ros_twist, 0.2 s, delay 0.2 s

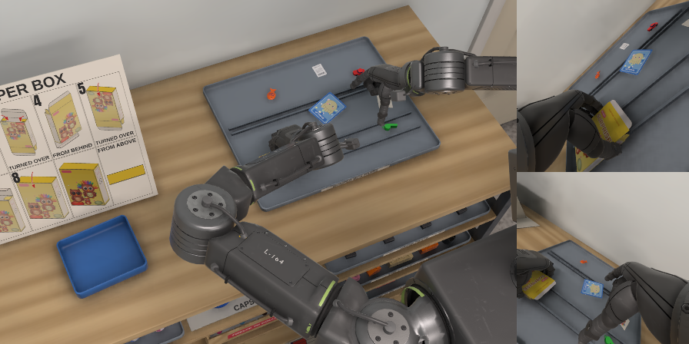R 539 -50 137, 0 28 -96, 100 9 2, 61, tips 12 -10 103, 13 89 104, 5 37 63, -9 34 56, -18 33 52. L 539 98 26, 0 0 -100, -100 -2 0, 55, tips 14 -6 104, 18 -74 105, 3 -74 105, -11 -74 102, -23 -71 92. Base. Camera -112 508 1182, 47 -24 -85, -40 -92 3

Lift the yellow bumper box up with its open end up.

right_twist: {linear: {x: 0.000, y: 0.000, z: 0.000}, angular: {x: 0.00, y: 0.00, z: 0.00}}
right_gripper: {position: 0.057}
right_thumb: {thumb_x: 0.000, thumb_y: 0.021, thumb_z: 0.005}
right_index: {index_x: 0.001, index_y: -0.021, index_z: 0.003}
right_middle: {middle_x: 0.000, middle_y: 0.000, middle_z: 0.000}
right_ring: {ring_x: 0.000, ring_y: 0.000, ring_z: 0.000}
right_little: {little_x: 0.000, little_y: 0.000, little_z: 0.000}
left_twist: {linear: {x: 0.000, y: 0.002, z: 0.072}, angular: {x: 0.00, y: 0.00, z: 0.00}}
left_gripper: {position: 0.041}
left_thumb: {thumb_x: 0.000, thumb_y: 0.000, thumb_z: 0.000}
left_index: {index_x: 0.000, index_y: 0.000, index_z: 0.000}
left_middle: {middle_x: 0.000, middle_y: 0.000, middle_z: 0.000}
left_ring: {ring_x: 0.000, ring_y: 0.000, ring_z: 0.000}
left_little: {little_x: 0.000, little_y: 0.000, little_z: 0.000}
cmd_vel: {linear: {x: 0.000, y: 0.000}, angular: {z: 0.00}}
